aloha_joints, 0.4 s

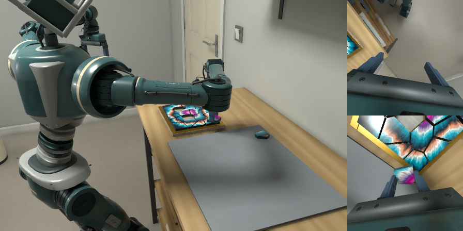R joints 81 55 -85 93 -96 89 -70, 491 -308 73, 0 -1 -100, 95 30 -1, 46. L joints 113 63 -87 121 -69 105 -106, 354 254 258, 0 0 -100, -23 97 0, 110. Torso joints 404. Base. Camera -420 -891 619, 67 59 -45, 65 -76 -4
[1.975, 1.101, -1.516, 2.104, -1.197, 1.826, -1.856, 1.00, 1.415, 0.964, -1.475, 1.622, -1.668, 1.551, -1.226, 0.42, 0.404, 0.000, 0.000, 0.000]

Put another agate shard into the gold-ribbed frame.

[1.973, 1.102, -1.518, 2.106, -1.199, 1.823, -1.857, 1.00, 1.416, 0.743, -1.520, 1.639, -1.690, 1.528, -1.495, 0.39, 0.406, 0.000, 0.000, 0.000]
